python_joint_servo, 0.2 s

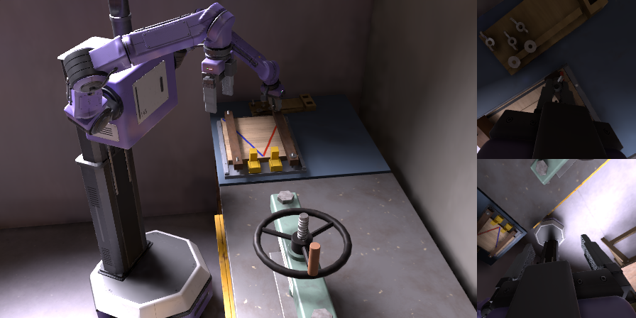R joints 152 31 55 83 3 -127 84, 469 -187 550, 0 0 -100, 0 -100 0, 94. L joints 62 101 88 103 -96 -68 112, 352 615 94, 8 32 -94, 98 -21 1, 18. Torso joints 735. Base. Camera 1007 -1281 1197, -33 75 -57, 92 40 -1
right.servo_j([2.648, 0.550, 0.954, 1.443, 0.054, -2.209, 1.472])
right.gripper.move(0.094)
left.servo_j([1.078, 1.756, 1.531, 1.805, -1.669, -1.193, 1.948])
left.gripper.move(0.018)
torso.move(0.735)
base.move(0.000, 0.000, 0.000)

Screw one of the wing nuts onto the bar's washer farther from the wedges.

right.servo_j([2.642, 0.547, 0.955, 1.440, 0.050, -2.205, 1.469])
left.servo_j([1.072, 1.844, 1.489, 1.821, -1.650, -0.906, 1.195])
left.gripper.move(0.000)
torso.move(0.736)
